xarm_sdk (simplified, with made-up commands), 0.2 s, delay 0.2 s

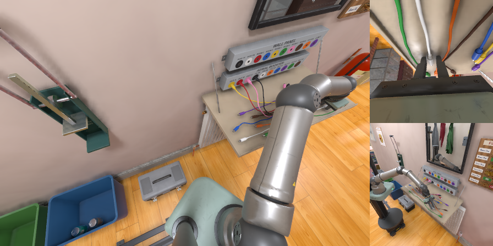R 804 -140 896, 48 -31 -82, 54 84 0, 21. Camera -13 190 1476, 42 31 -85, 59 -81 0
arm.set_servo_cartesian([804.5, -140.3, 895.5, 179.9, 34.8, 147.1])
arm.set_gripper_position(166)

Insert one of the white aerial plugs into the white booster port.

arm.set_servo_cartesian([804.7, -140.1, 894.4, 179.9, 34.8, 147.2])
arm.set_gripper_position(3)
